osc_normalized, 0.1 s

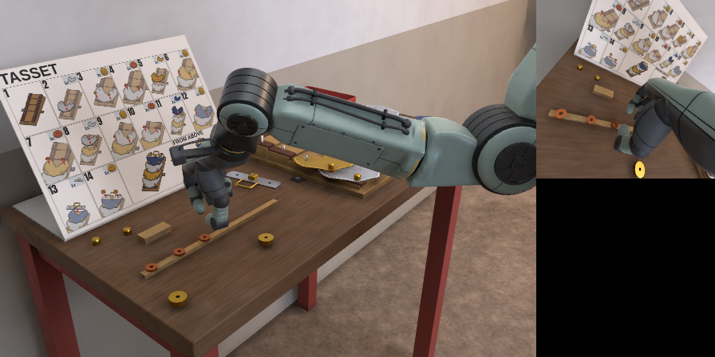R 547 377 842, 0 0 -100, 98 -20 0, 14, tips 22 32 129, 23 80 130, 8 52 89, -13 49 79. Base. Camera -92 782 1277, 69 -58 -43, -65 -76 -1

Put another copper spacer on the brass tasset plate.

[0.000, 0.008, -0.021, 0.000, 0.000, 0.000, 0.74, 0.000, 0.000, 0.000, 0.000, 0.000, 0.000, 0.000, 0.000, 0.000, 0.000, 0.000, 0.000, 0.000, 0.000, 0.000]
